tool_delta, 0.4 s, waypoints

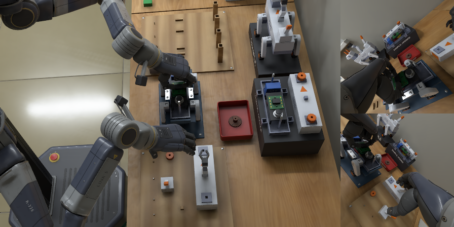R -71 1037 530, 0 100 0, 93 0 37, 76, tips 15 1 125, 21 92 125, 4 93 125, -13 93 122, -27 94 107. L -47 1061 748, 5 100 0, -100 5 -4, 9, tips 18 -30 106, 18 -63 108, 6 -45 63, -10 -42 56, -22 -42 51. Base. Camera 1181, -6 85 53, 100 7 0

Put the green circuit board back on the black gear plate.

R500500500500500500499t500500500i500500500m500500500r500500500l500500500 L500501507500500500491t500497498i501504498m500501501r500500500l500500500 B500500500
